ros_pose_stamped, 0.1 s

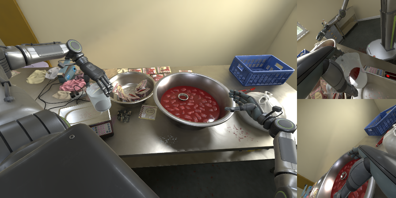R 819 86 300, -17 96 -21, 98 17 0, 114, tips 18 -22 142, 25 133 143, 5 134 144, -15 135 140, -34 132 117. L 373 676 313, -5 -4 -100, -30 95 -2, 114, tips 18 10 147, 25 -132 145, 6 -122 149, -15 -121 145, -33 -120 124. Camera 118 59 830, 54 48 -69, 66 -75 0
right_pose: {position: {x: 0.8186, y: 0.0861, z: 0.3001}, orientation: {x: -0.499, y: -0.595, z: -0.406, w: 0.482}}
right_gripper: {position: 0.1142}
right_thumb: {thumb_x: 0.0179, thumb_y: -0.0218, thumb_z: 0.1417}
right_index: {index_x: 0.0253, index_y: 0.1332, index_z: 0.1429}
right_middle: {middle_x: 0.0046, middle_y: 0.1336, middle_z: 0.1439}
right_ring: {ring_x: -0.0151, ring_y: 0.1346, ring_z: 0.1396}
right_little: {little_x: -0.0336, little_y: 0.1317, little_z: 0.1165}
left_pose: {position: {x: 0.3726, y: 0.6760, z: 0.3134}, orientation: {x: 0.150, y: -0.988, z: 0.015, w: 0.030}}
left_gripper: {position: 0.1142}
left_thumb: {thumb_x: 0.0178, thumb_y: 0.0100, thumb_z: 0.1468}
left_index: {index_x: 0.0253, index_y: -0.1319, index_z: 0.1449}
left_middle: {middle_x: 0.0055, middle_y: -0.1222, middle_z: 0.1490}
left_ring: {ring_x: -0.0147, ring_y: -0.1210, ring_z: 0.1445}
left_little: {little_x: -0.0332, little_y: -0.1199, little_z: 0.1241}

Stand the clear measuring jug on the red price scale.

right_pose: {position: {x: 0.8185, y: 0.0863, z: 0.3002}, orientation: {x: -0.499, y: -0.595, z: -0.406, w: 0.482}}
right_thumb: {thumb_x: 0.0179, thumb_y: -0.0220, thumb_z: 0.1416}
right_index: {index_x: 0.0254, index_y: 0.1332, index_z: 0.1429}
right_middle: {middle_x: 0.0047, middle_y: 0.1336, middle_z: 0.1436}
right_ring: {ring_x: -0.0150, ring_y: 0.1342, ring_z: 0.1397}
right_little: {little_x: -0.0335, little_y: 0.1309, little_z: 0.1165}
left_pose: {position: {x: 0.3231, y: 0.7291, z: 0.2991}, orientation: {x: 0.121, y: -0.992, z: 0.010, w: 0.032}}
left_gripper: {position: 0.1045}
left_thumb: {thumb_x: 0.0167, thumb_y: -0.0063, thumb_z: 0.1488}
left_index: {index_x: 0.0235, index_y: -0.1029, index_z: 0.1525}
left_middle: {middle_x: 0.0064, middle_y: -0.1152, middle_z: 0.1491}
left_ring: {ring_x: -0.0148, ring_y: -0.1204, ring_z: 0.1444}
left_little: {little_x: -0.0333, little_y: -0.1207, little_z: 0.1238}
